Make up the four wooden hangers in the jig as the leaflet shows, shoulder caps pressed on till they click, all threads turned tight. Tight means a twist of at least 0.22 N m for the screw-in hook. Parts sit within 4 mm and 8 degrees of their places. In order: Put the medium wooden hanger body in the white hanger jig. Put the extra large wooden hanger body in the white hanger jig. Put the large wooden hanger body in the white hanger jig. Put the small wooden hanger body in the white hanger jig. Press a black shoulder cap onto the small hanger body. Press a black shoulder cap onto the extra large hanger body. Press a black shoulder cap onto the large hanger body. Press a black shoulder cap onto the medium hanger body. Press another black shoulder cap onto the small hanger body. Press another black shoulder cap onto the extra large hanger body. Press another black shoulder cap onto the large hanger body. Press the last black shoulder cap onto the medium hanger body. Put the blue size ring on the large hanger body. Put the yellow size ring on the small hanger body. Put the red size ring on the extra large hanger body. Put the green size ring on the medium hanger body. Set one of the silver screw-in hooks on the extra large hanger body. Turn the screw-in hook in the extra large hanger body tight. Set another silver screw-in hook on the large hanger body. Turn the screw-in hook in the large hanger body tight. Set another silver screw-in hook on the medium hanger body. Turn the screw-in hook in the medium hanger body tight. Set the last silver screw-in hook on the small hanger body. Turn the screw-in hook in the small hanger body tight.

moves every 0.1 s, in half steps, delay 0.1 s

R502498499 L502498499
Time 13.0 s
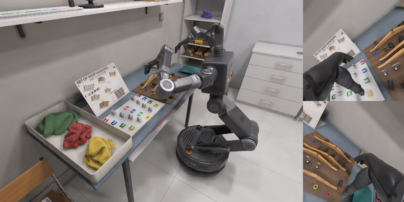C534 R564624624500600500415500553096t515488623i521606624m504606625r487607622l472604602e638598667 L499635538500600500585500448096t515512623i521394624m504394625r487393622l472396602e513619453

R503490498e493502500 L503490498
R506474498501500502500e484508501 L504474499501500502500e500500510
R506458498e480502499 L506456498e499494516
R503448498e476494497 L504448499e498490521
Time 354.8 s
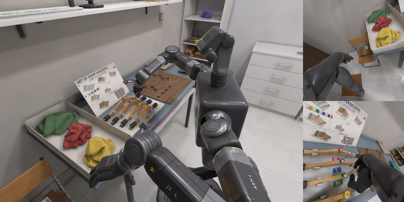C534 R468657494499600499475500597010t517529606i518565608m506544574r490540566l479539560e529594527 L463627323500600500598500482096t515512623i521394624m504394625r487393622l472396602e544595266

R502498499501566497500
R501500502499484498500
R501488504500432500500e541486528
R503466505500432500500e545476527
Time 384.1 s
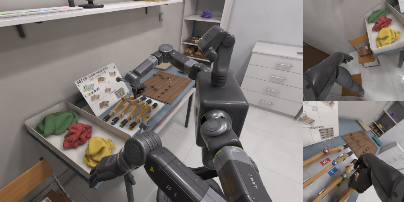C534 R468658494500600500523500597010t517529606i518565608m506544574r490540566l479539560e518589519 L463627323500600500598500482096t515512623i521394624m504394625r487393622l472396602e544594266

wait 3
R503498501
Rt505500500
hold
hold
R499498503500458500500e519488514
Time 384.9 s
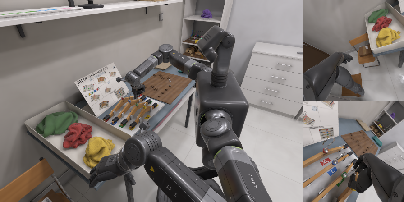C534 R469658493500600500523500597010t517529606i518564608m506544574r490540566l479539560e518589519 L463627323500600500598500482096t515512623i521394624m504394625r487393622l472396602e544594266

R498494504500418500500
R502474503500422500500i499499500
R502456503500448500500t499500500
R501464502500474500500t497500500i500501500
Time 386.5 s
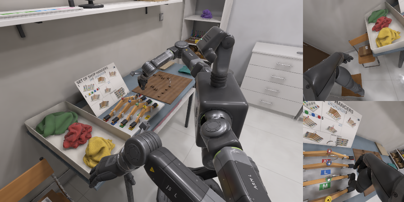C534 R479651511497600498460500592005t518533605i518561607m506543573r490541565l479539559e557592537 L464627324500600500598500482096t515512623i521394624m504394625r487393622l472396602e544595266

R563520590499484506500
R561518592499484506500
R561518592498484504500
R562520593498484504500e622572472
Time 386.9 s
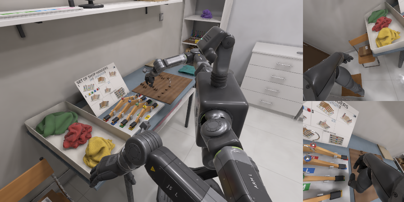C534 R491654527494600496451500587007t518531606i518563608m506543574r490540566l479539560e579603539 L464627324500600500598500482096t515512623i521394624m504394625r487393622l472396602e544595266

R561520592498482504500e609572464
R560520590496482505500
R561520592496484505500
R561518592498484504500
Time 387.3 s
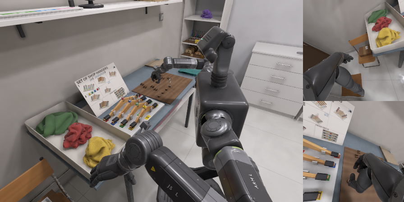C534 R504659546491599493440501580007t518531606i518563608m506543574r490540566l479539560e602617532 L464627324500600500598500482096t515512623i521394624m504394625r487393622l472396602e544595266

R558518591498484504500e547524470
R559518593498484504500e532524476
R558518591498484504500e520516484
R561520592498482504500e510510490
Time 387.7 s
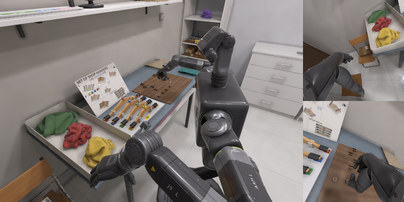C534 R517663565489599489431501573007t518531606i518563608m506543574r490540566l479539560e612622526 L464627324500600500598500482096t515512623i521394624m504394625r487393622l472396602e544595266

R560520590498482504500e501508497
R558518591498484504500e486506507
R555518586497484502500e475506513
R551516577497486502500
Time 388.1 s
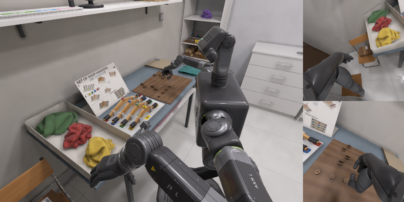C534 R529667584487598485423500564007t518531606i518563608m506543574r490540566l479539560e612624525 L464627324500600500598500482096t515512623i521394624m504394625r487393622l472396602e544595266

R540512562498488501500
R528508544500492500500
R518504526500494500500
hold
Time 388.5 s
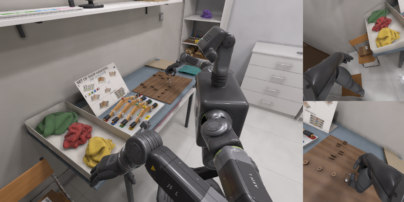C534 R538670598487597481418500557007t518531606i518563608m506543574r490540566l479539560e605623529 L464627324500600500598500482096t515512623i521394624m504394625r487393622l472396602e544595266

hold
R497498499
hold
hold
hold
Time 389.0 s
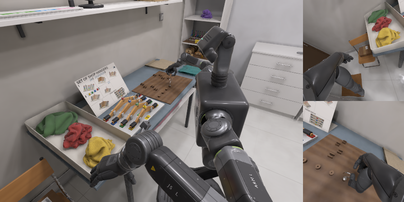C534 R539670599487597481417500556007t518531606i518563608m506543574r490540566l479539560e604623530 L464627324500600500598500482096t515512623i521394624m504394625r487393622l472396602e544595266

hold
R496498498
R495498496
hold
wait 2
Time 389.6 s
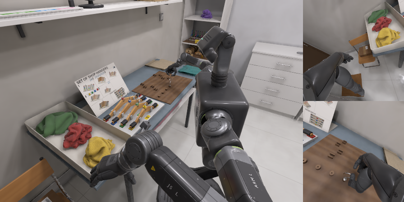C534 R539670599487597481417500556007t518531606i518563608m506543574r490540566l479539560e604623530 L464627324500600500598500482096t515512623i521394624m504394625r487393622l472396602e544595266

R497520499
R497540499t500503500i500497500
R497536499t500505500i500495500
R499518498
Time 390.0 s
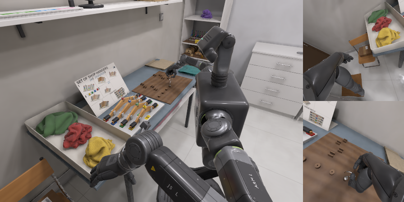C534 R539676599487597481417500556005t518533606i518561608m506543574r490540566l479539560e604624530 L464627324500600500598500482096t515512623i521394624m504394625r487393622l472396602e544595266

Ri501495500
R499500498i501495500
Rt500501500i501495500
Rt500502500i500495500
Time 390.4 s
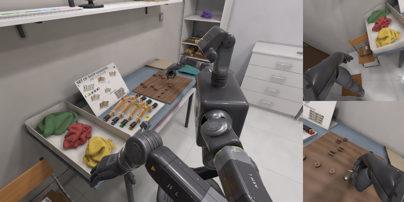C534 R539677599487597481417500556000t518537606i519555608m506543574r490540566l479539560e603625530 L464627324500600500598500482096t515512623i521394624m504394625r487393622l472396602e544595266

Rt500503500
Rt500504500
Rt500500499i500498499
Rt500502498i501496497m500500499r500500499l500500499
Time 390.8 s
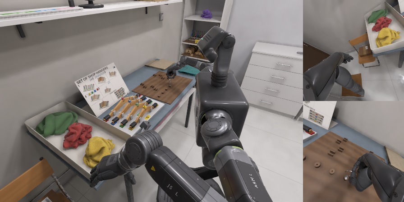C534 R539677599487597481417500556000t518539607i519553609m506543574r490540566l479539560e603625530 L464627324500600500598500482096t515512623i521394624m504394625r487393622l472396602e544595266

Ri501495497m500500497r500500497l500500497
R497488499t500504498i501495497m500500497l501500497
R498466497m500500497r500500497
R486454476502496499500i501495497m500500497r500500497l501501498
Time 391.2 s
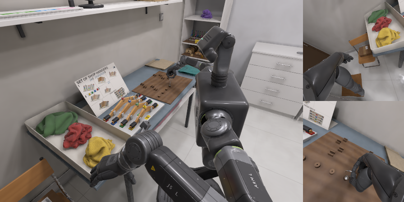C534 R539676599487597481417500556000t518538606i519552608m506543571r490540563l479539557e604624530 L464627324500600500598500482096t515512623i521394624m504394625r487393622l472396602e544595266

R469458441502488499500m500500497l501500498e527504486
R455466414500484500500m500500497r500500497l500500498e529512482
R448472404498482501500m500500497r500500497l500500498
R446476401500480500500
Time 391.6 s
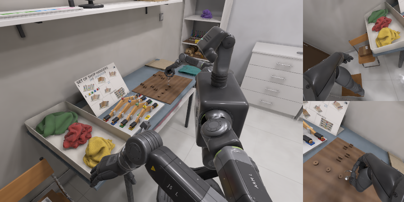C534 R532668586489598481413500549000t518538606i519552608m506544567r490540560l479540554e608625527 L464627324500600500598500482096t515512623i521394624m504394625r487393622l472396602e544595266

R447478398499480498500t501505498m500500497r500501498l500501498
R447478398497480499500e508502494
R447480398498480501500e505502497
R445480399498482501500m500501498r499501499l500501499e498500501
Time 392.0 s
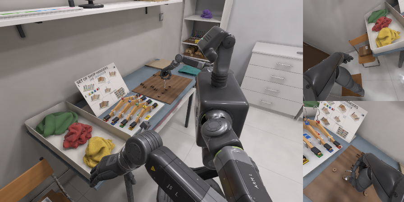C534 R522663565492598479407500536000t518538606i519552608m506544564r491541558l479541552e612624525 L464627324500600500598500482096t515512623i521394624m504394625r487393622l472396602e544595266

R447478398497482499500e495492506
R445478399500480500500e488488511
R446480401500480500500r500501499e479490515
R447480398498480501500
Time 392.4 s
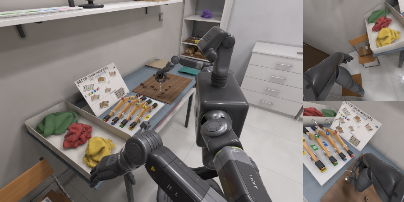C534 R511659544495598479403500523000t518538606i519552608m506545562r490541557l478541552e611623526 L464627324500600500598500482096t515512623i521394624m504394625r487393622l472396602e544595266

R447480398498482501500
R447478398500482500500
R445478399499480498500e447470529
R446480401497480499500
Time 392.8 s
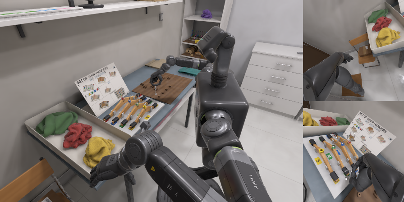C534 R499655520499598478400501508000t518538606i519552608m506545562r490542556l478541551e601617532 L464627324500600500598500482096t515512623i521394624m504394625r487393622l472396602e544595266

R446480401498482501500
R448480400500482500500
R448480400500480500500t500504498m500500501r500501500
R450480403498482501500t500503498i501496497
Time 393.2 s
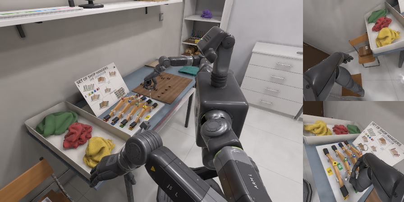C534 R490651502502598478400501496000t518538606i519552608m506545562r490542556l478541551e590610537 L464627324500600500598500482096t515512623i521394624m504394625r487393622l472396602e544595266

R455482414498484501500m500500502r500500501l500500501
R463490433498488501500t500502499i501497498m500500502
R477502460498492501500m500500503r500499502l501499502
R489508481498496501500r500499502
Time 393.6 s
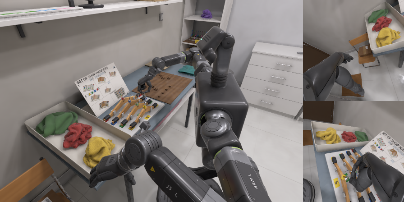C534 R481649486504597478401501485000t518538606i519552608m507544565r490542557l478541552e573600539 L464627323500600500598500482096t515512623i521394624m504394625r487393622l472396602e544595266

R497506495500498500500
hold
hold
hold
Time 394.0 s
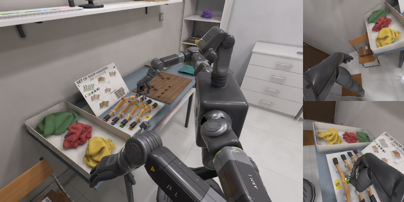C534 R481650484504597478401500484000t518538606i520552608m506545566r490541559l479540553e570599539 L464627323500600500598500482096t515512623i521394624m504394625r487393622l472396602e544595266

hold
hold
R499498503
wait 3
R501502502499500503500
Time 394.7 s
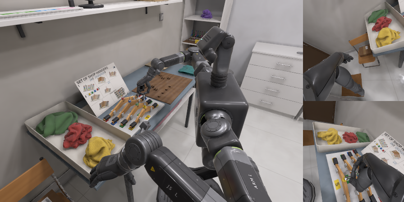C534 R481650484504597478401500484000t518538606i520552608m506545566r490541559l479540553e570599539 L464627323500600500598500482096t515512623i521394624m504394625r487393622l472396602e544595266

R501508502498500504500
R502510499498500504500
R499510498497500502500
R500510500498500501500
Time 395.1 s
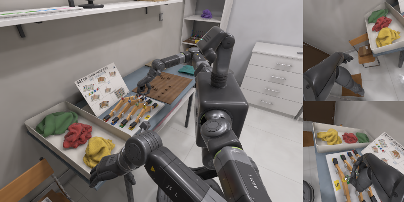C534 R481651484502597477401498484000t518538606i520552608m506545566r490541559l479540553e572600539 L464627324500600500598500482096t515512623i521394624m504394625r487393622l472396602e544595266

R498508501
R500506500
R500506500
R500508500
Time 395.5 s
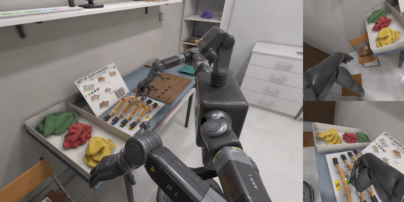C534 R481653484501597476401497484000t518538606i520552608m506545566r490541559l479540553e572600539 L464627323500600500598500482096t515512623i521394624m504394625r487393622l472396602e544595266

R498508501
R498506501
hold
R500500500t500503499i500496498
Rr500501500
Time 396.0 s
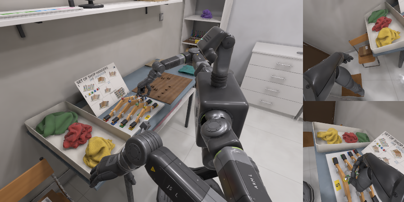C534 R481654484501597476401497484000t518538606i519552608m506545566r490541559l479540553e572600539 L464627323500600500598500482096t515512623i521394624m504394625r487393622l472396602e544595266

R498500501m500500499r500501499
Rt501503499l500500499
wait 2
Rt500502500i500498499
Rt500501500i500499500
Rt500499500i500501500l500500501
Rt500498500i500502500
Rt500497500i500503500
Rt500496500i499503500
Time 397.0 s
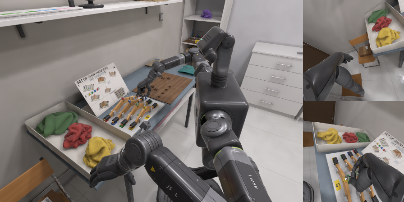C534 R481654484501597476401497484000t518537606i519552608m507545565r490542558l478540553e572600539 L464627323500600500598500482096t515512623i521394624m504394625r487393622l472396602e544595266

Rt500492500i499510500m500500502r500500502l500500502
Rt500492501i499510499m500501504l500500503
Rt500496500m500499507r500497504
Rm500499505r500498504
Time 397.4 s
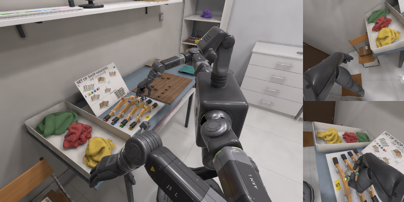C534 R481654484501597476401497484009t518530606i518562608m507545567r490542560l478540555e572600539 L464627323500600500598500482096t515512623i521394624m504394625r487393622l472396602e544595266

R500502500507502500500t500501500m500499504l500500502
R502508499519506499500r500500502
R502512496529512500500r500500502
R502514496532514500500m500500501r500500502l501499502
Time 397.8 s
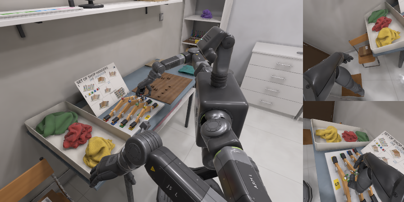C534 R481655485501598482401499485010t518529606i518564607m507543573r490540564l478540558e571600539 L464627324500600500598500482096t515512623i521394624m504394625r487393622l472396602e544595266

R501512497527512501500
hold
R498500501
hold
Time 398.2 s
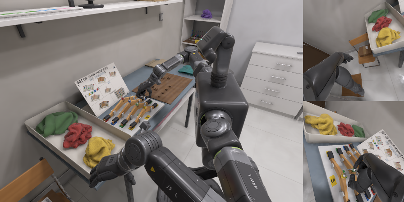C534 R481657485500600500400500493010t518529607i518564607m507543574r490540566l479539559e565598539 L464627323500600500598500482096t515512623i521394624m504394625r487393622l472396602e544595266

hold
R501500502500538500500
R501500502500576500500
R501500497500596500500
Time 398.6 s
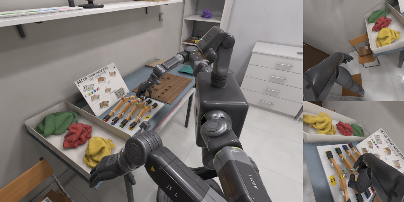C534 R482657485500600500400500503010t518529607i518564607m507543574r490540566l479539559e563597539 L464627324500600500598500482096t515512623i521394624m504394625r487393622l472396602e544595266

R499500498500602500500
R502500499502604499500
R502500499502606499500e382474453
R502500499502606499500
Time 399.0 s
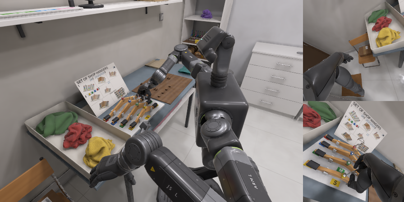C534 R482657485500600499426501567010t518529607i518564607m507543574r490540566l479539559e543593534 L464627323500600500598500482096t515512623i521394624m504394625r487393622l472396602e544595266

R502500499502606499500e404472442
R502500499502606499500e421472445
R500498500502600499500i499500501
R500500500499534498500
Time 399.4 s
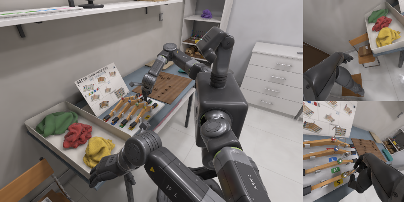C534 R482658484499600500492500600010t517529607i518565607m507543574r490540566l479539559e524588523 L463627323500600500598500482096t515512623i521394624m504394625r487393622l472396602e544595266

R501498502499454498500
R503480505500426500500
R502458503501440502500
R499462503500432500500e557482529
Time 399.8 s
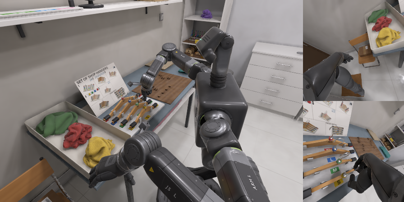C534 R482656484500600500484500599010t517529607i517565608m507543574r490540566l479539559e525588524 L463627323500600500598500482096t515512623i521394624m504394625r487393622l472396602e544595266

R497482502500408500500e585496546
R498498504500392500500e608518554
R499502503500386500500
R499498503500392500500
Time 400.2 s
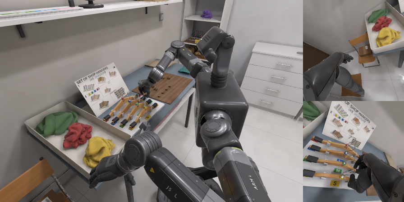C534 R482652485501600500430500571010t517529607i517565608m507543574r490540566l479539559e541587532 L464628323500600500598500482096t515512623i521394624m504394625r487393622l472396602e544595266

R499500503498396501500
R497498502498402501500
R496498501498408501500
R497500499498416501500e538512503
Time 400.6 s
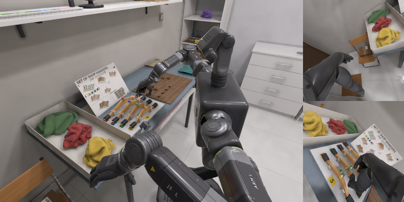C534 R482652485501600501400501504010t517529607i517565608m507543574r490540566l479539559e563596539 L464627324500600500598500482096t515512623i521394624m504394625r487393622l472396602e544595266

R497500499498418501500
R496500501498418501500
R496500501497418499500
R494500499499412498500
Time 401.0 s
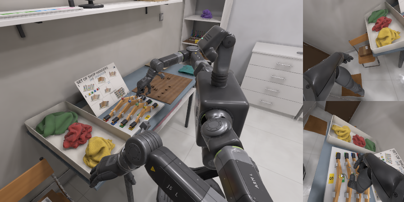C534 R481652485500600501420501440010t517529607i517565608m507543574r490540566l479539559e565597539 L464627323500600500598500482096t515512623i521394624m504394625r487393622l472396602e544594266

R496500498500408500500e448510495 Le500502500
R498500497500400500500
R501500497500392500500
R501512497498412501500
